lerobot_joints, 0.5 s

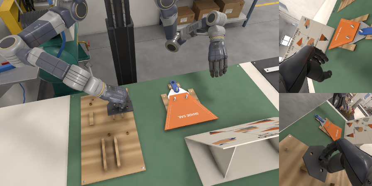R joints 44 82 -91 89 110 -63 -52, 469 -89 85, 2 1 -100, 0 100 1, 7, tips 15 35 124, 24 57 125, 6 57 125, -10 42 56, -22 42 51. L joints 89 21 -43 120 54 -92 -56, 400 376 97, 33 18 -93, -83 52 -20, 30, tips 15 -24 125, 21 -69 126, 4 -69 125, -12 -70 122, -27 -72 109. Torso joints 626. Base. Camera 909 -79 699, -61 11 -78, 22 98 -3
{"right_j1.pos": 44.1, "right_j2.pos": 81.6, "right_j3.pos": -90.6, "right_j4.pos": 89.1, "right_j5.pos": 109.7, "right_j6.pos": -62.9, "right_j7.pos": -52.2, "right_grip.pos": 8, "right_thumb_x.pos": 15.0, "right_thumb_y.pos": 34.7, "right_thumb_z.pos": 123.6, "right_index_x.pos": 23.9, "right_index_y.pos": 56.9, "right_index_z.pos": 125.2, "right_middle_x.pos": 5.7, "right_middle_y.pos": 57.0, "right_middle_z.pos": 124.7, "right_ring_x.pos": -10.1, "right_ring_y.pos": 41.9, "right_ring_z.pos": 56.5, "right_little_x.pos": -21.8, "right_little_y.pos": 41.6, "right_little_z.pos": 51.5, "left_j1.pos": 88.8, "left_j2.pos": 20.5, "left_j3.pos": -42.9, "left_j4.pos": 119.9, "left_j5.pos": 54.3, "left_j6.pos": -92.1, "left_j7.pos": -56.1, "left_grip.pos": 31, "left_thumb_x.pos": 14.6, "left_thumb_y.pos": -24.1, "left_thumb_z.pos": 124.8, "left_index_x.pos": 21.0, "left_index_y.pos": -69.2, "left_index_z.pos": 125.9, "left_middle_x.pos": 4.1, "left_middle_y.pos": -69.4, "left_middle_z.pos": 125.4, "left_ring_x.pos": -12.4, "left_ring_y.pos": -69.9, "left_ring_z.pos": 121.7, "left_little_x.pos": -27.1, "left_little_y.pos": -72.3, "left_little_z.pos": 109.2, "t1.pos": 626.0, "forward.pos": 0.0, "left.pos": 0.0, "turn_left.pos": 0.0}

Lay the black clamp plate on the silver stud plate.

{"right_j1.pos": 30.0, "right_j2.pos": 83.8, "right_j3.pos": -92.4, "right_j4.pos": 92.9, "right_j5.pos": 100.8, "right_j6.pos": -48.8, "right_j7.pos": -35.8, "right_grip.pos": 0, "right_thumb_x.pos": 17.1, "right_thumb_y.pos": 47.7, "right_thumb_z.pos": 118.8, "right_index_x.pos": 22.6, "right_index_y.pos": 49.0, "right_index_z.pos": 122.3, "right_middle_x.pos": 5.4, "right_middle_y.pos": 50.2, "right_middle_z.pos": 121.7, "right_ring_x.pos": -10.6, "right_ring_y.pos": 41.6, "right_ring_z.pos": 56.8, "right_little_x.pos": -21.1, "right_little_y.pos": 40.8, "right_little_z.pos": 52.0, "left_j1.pos": 88.7, "left_j2.pos": 20.8, "left_j3.pos": -42.8, "left_j4.pos": 120.0, "left_j5.pos": 54.5, "left_j6.pos": -92.1, "left_j7.pos": -55.9, "left_grip.pos": 31, "left_thumb_x.pos": 14.8, "left_thumb_y.pos": -24.0, "left_thumb_z.pos": 124.8, "left_index_x.pos": 21.0, "left_index_y.pos": -69.0, "left_index_z.pos": 125.8, "left_middle_x.pos": 4.1, "left_middle_y.pos": -69.1, "left_middle_z.pos": 125.6, "left_ring_x.pos": -12.5, "left_ring_y.pos": -69.9, "left_ring_z.pos": 121.7, "left_little_x.pos": -27.1, "left_little_y.pos": -72.2, "left_little_z.pos": 109.2, "t1.pos": 624.5, "forward.pos": 0.0, "left.pos": 0.0, "turn_left.pos": 0.0}
